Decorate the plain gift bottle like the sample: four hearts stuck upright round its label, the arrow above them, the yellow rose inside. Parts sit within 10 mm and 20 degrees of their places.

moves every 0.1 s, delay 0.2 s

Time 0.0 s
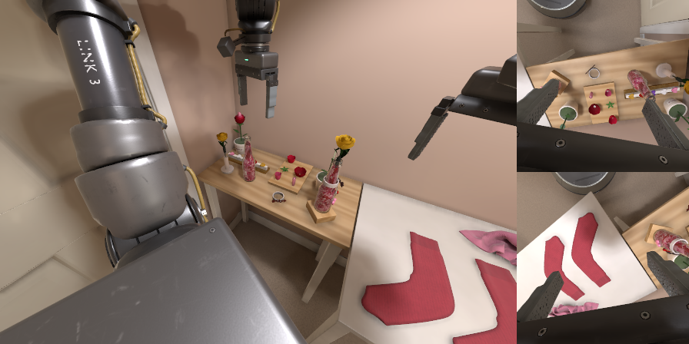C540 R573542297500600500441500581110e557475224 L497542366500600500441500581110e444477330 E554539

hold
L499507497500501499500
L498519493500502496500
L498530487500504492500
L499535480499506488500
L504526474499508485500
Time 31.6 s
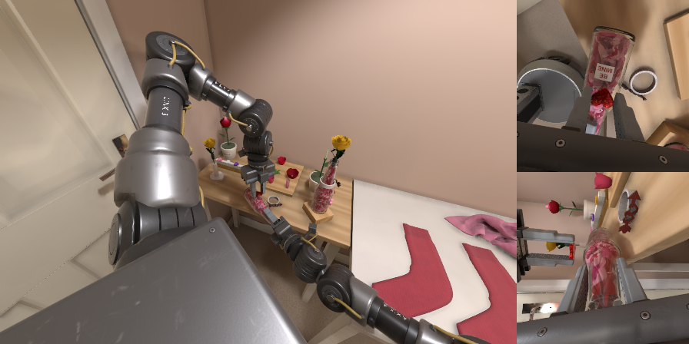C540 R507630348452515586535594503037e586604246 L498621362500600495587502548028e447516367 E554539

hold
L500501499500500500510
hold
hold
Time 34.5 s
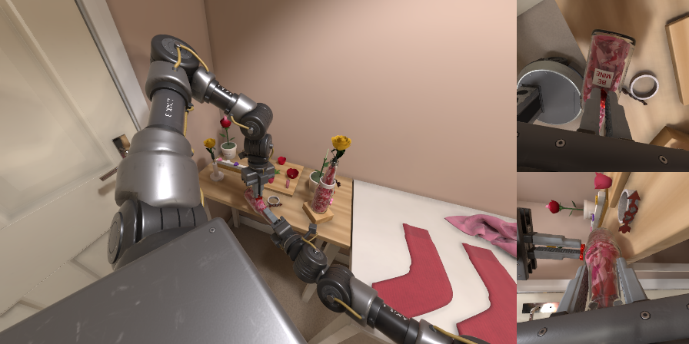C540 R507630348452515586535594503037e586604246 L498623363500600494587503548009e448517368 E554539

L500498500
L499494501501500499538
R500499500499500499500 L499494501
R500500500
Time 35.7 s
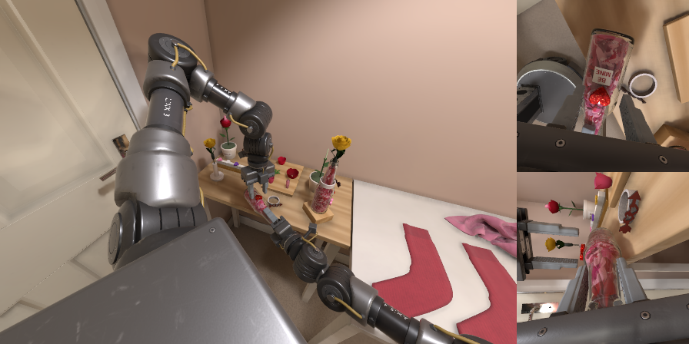C540 R507630348452516586536593503037e586604247 L499622363501600495588502548047e448517368 E554539

hold
hold
hold
L500500500500500500497
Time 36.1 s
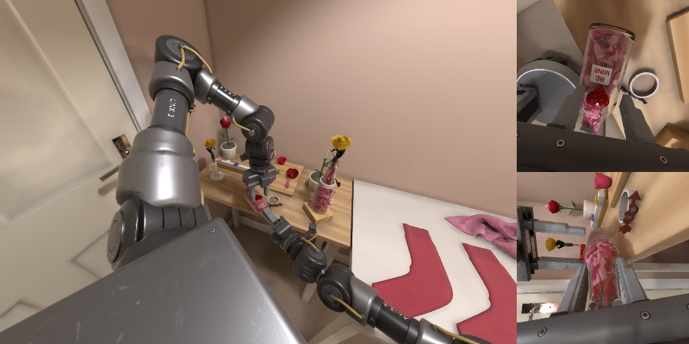C540 R507630348452516586535593503037e586604247 L500625362501600495587502548047e450518368 E554539

L500500500500500500496
hold
L500500499500500500497
hold
L500500500500500500497
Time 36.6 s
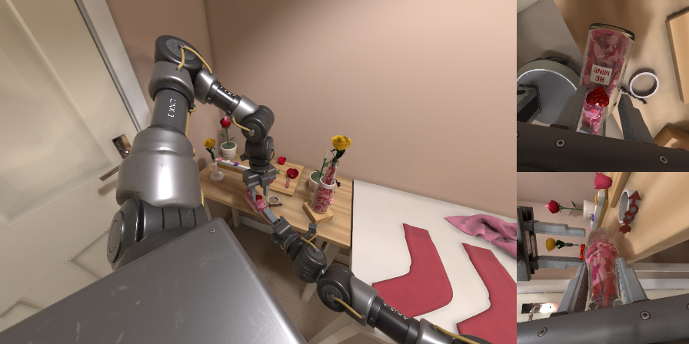C540 R507630348452516586535593503037e586604247 L500625362501600495587502548043e450518368 E554539

hold
L500500500500500500497
hold
hold
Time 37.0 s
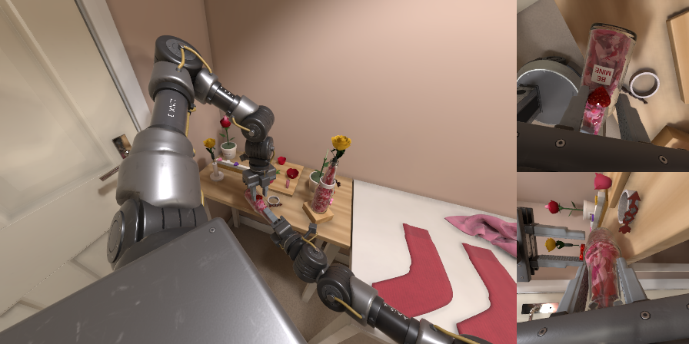C540 R507630348452516586535594502037e586604247 L500625362500600495587502548037e450518368 E554539

L501500500500500500497
hold
hold
hold
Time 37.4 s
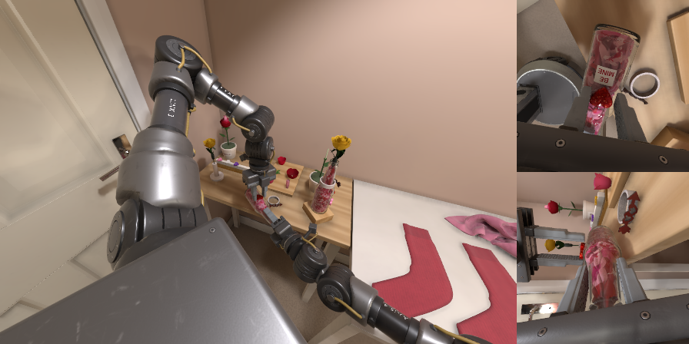C540 R507630348453516587535593502037e586604247 L500625362500600495587502548032e450518368 E554539

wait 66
L501500500500500500517
hold
L500500500
hold
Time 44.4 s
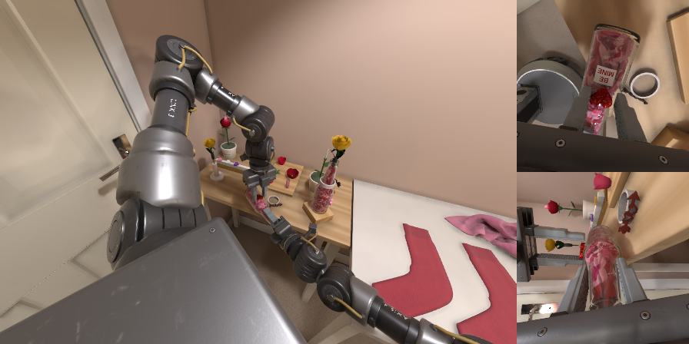C540 R507630348452516586536593502037e586604247 L500625362500600495588502548037e451518368 E554539

hold
L499495500
L499487501
L497482506500507500500
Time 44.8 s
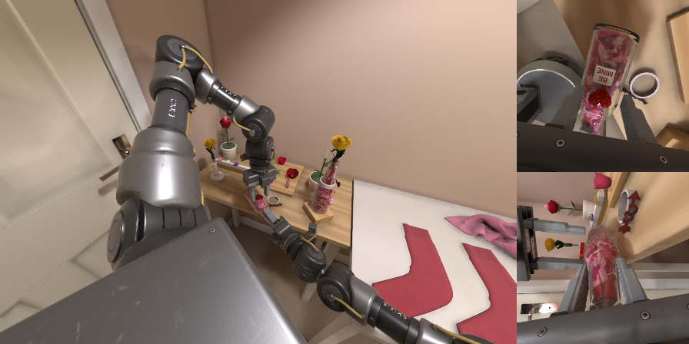C540 R507630348452516586536593502037e586604247 L500625362500600495588502548049e451518368 E554539

L493482513501519500500
L487487523502530501500
L483493531502538501500
L481498537501541501500
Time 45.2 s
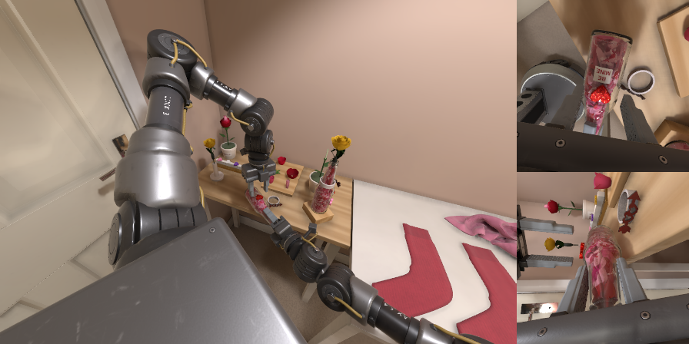C540 R507630348452516586536593502037e586604247 L499619365500600495592502539049e447515367 E554539

L481502541500542501500
L481503543500540501500e494506502
L482504544500539501497
L482504545500539500500
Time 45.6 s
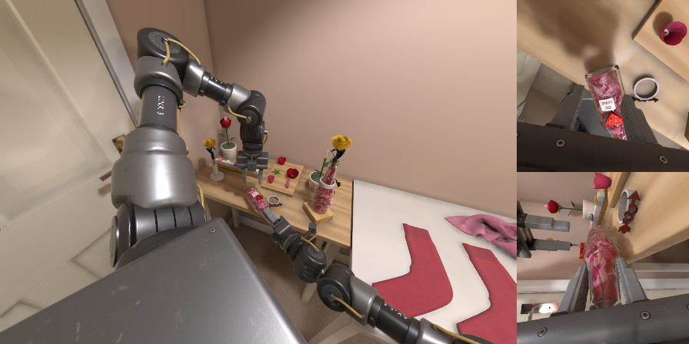C540 R507630348452516586536593502037e586604247 L492618378497600498599503488049e443515365 E554539

L483504546500539500500
L483504547500539500500
L484503546500539501500
L483503545499540500500
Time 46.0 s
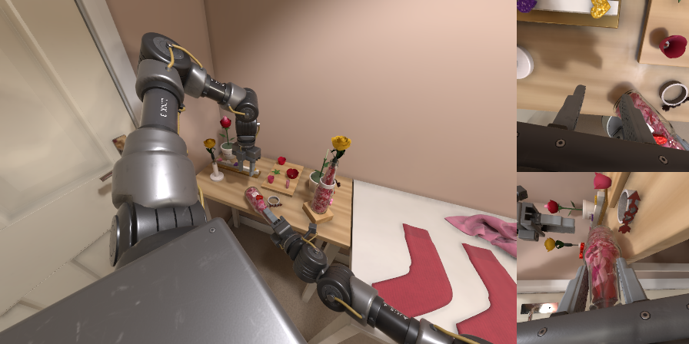C540 R507630348452516586536593502037e586604247 L485620395496600499580503440046e444517366 E554539

L482503544499540500500
L480503543499541500500
L478502541499542500500
L475502537498541500500
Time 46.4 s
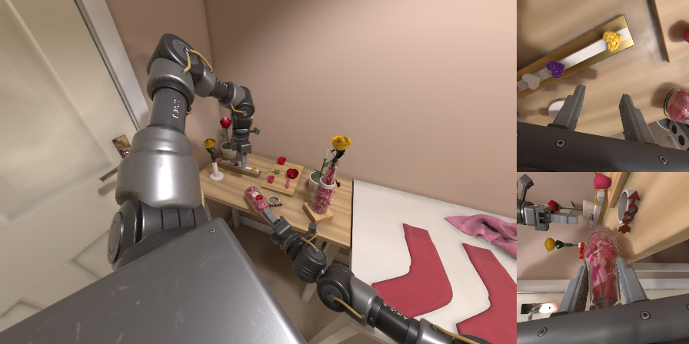C540 R507630348452516586536593502037e586604247 L478621413495600499540501408046e450518368 E554539

L470502533498540500500
L468502527499536500500
L467502520499529499500
L476502512500518499500
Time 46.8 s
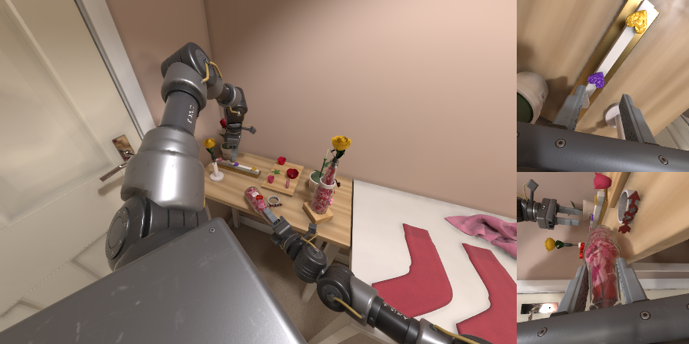C540 R507630348452516586536593502037e586604247 L468622428495600499487499401046e457521371 E554539

L487501505
hold
L500499500500500500500
hold
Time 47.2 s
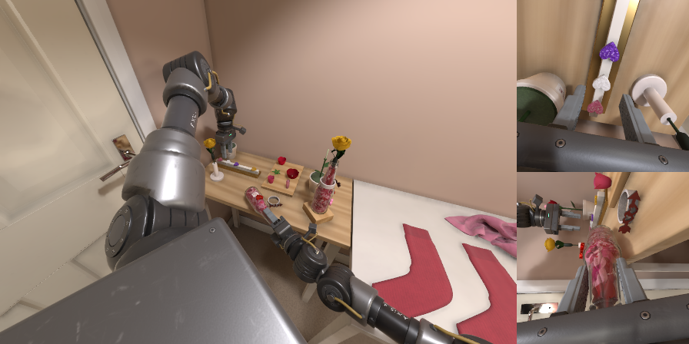C540 R507630348452516586536593502037e586604246 L459623433496600500460498408046e456524371 E554539

hold
L500510500
L500519500500501500500
L499526499
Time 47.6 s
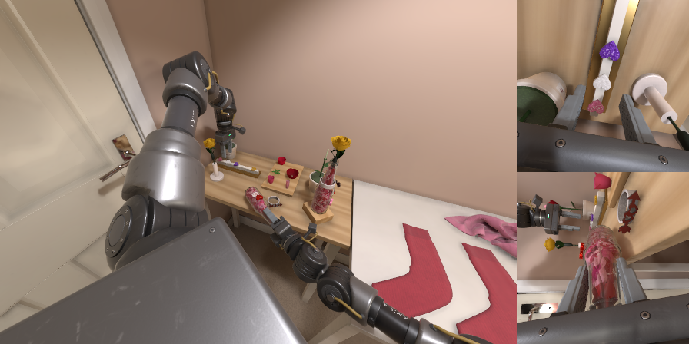C540 R507630348452516586536593502037e586604247 L459623433496600500460498408046e456524372 E554539

L499525500
L499520499
L500513500
L501506500
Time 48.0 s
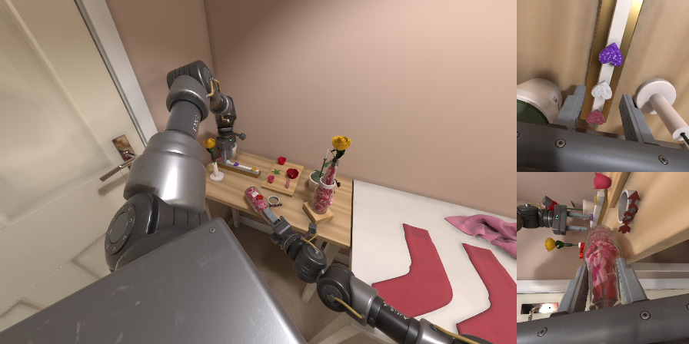C540 R507630348452516586536593502037e586604246 L458631433496600500459498409046e456530373 E554539

L500502500
hold
L500499499500500500479
hold
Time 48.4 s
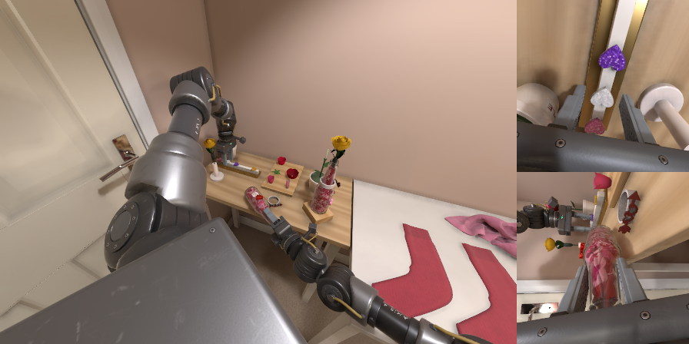C540 R507630348452516586536593502037e586604247 L458635434496600500459498409046e456532374 E554539

hold
L500500500
hold
hold
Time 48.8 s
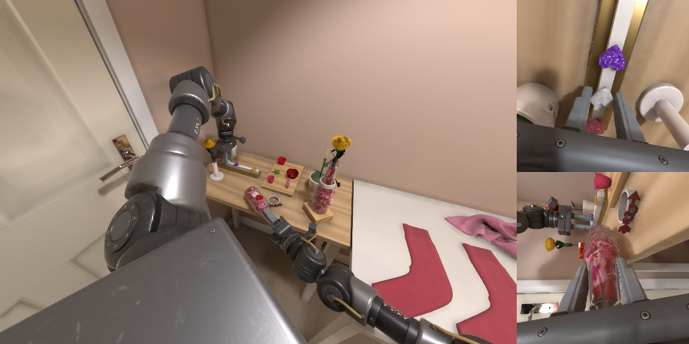C540 R507630348452516586536593502037e586604247 L458635433496600500459498409029e456532374 E554539

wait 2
L500493500
L500485499
L501470499498501502500
L504460497496500504500
L512453495493496506500
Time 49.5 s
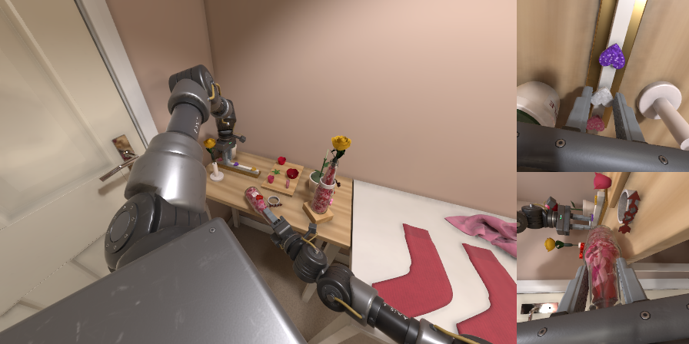C540 R507630348452516586536593502037e586604246 L458631433496600500459498409028e456529373 E554539

L520455491491490507500
L526468486491478508500
L528484481493467509500
L527497476497459509500
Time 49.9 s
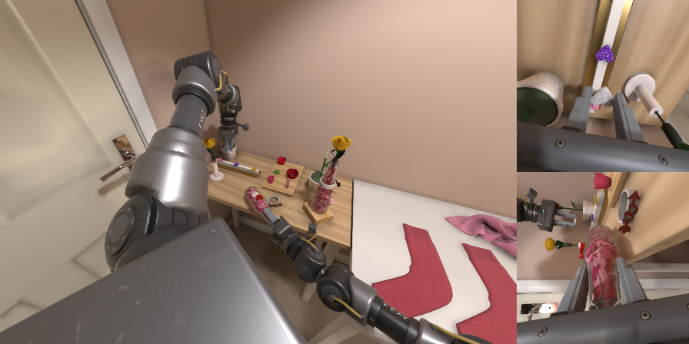C540 R507630348452516586536593502037e586604247 L462616432490599492464489407028e464523372 E554539

L524503473499457509500e509504501
L522507470501457509500
L520509467501457509500
L518509465502458509500
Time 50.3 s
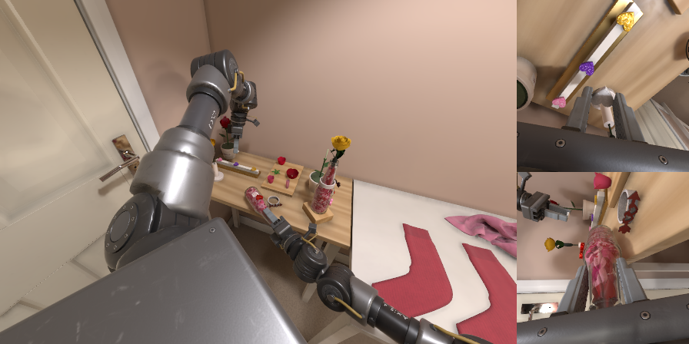C540 R507630348452516586536593502037e586604246 L472613423486597480513482403028e473523371 E554539

L515509462503458508500
L513508461504458507500
L512507459504457506500
L511506459504458506500
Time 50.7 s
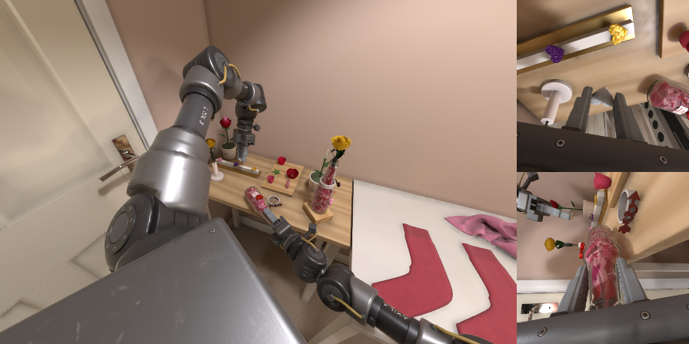C540 R507630348452516586536593502037e586604247 L479616410487596475566489425028e466522371 E554539

L511505458504458505500
L510503458504457504500e457509495
L510502459504457503500
L512501461504458503500
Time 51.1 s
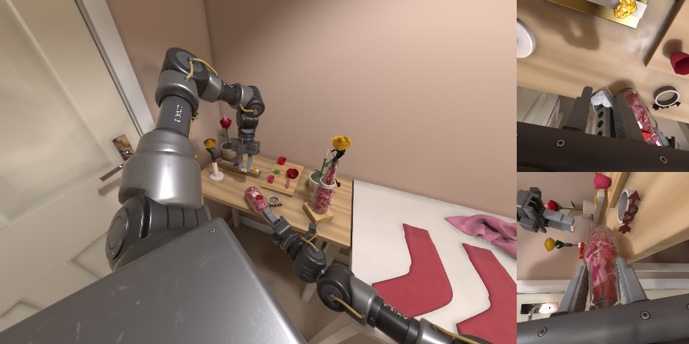C540 R507630348452516586536593502037e586604247 L484619395494597476596499471028e449524371 E554539

L514502463503459502500
L515502469503465500500
L515501476503472499500
L510500486502484499500
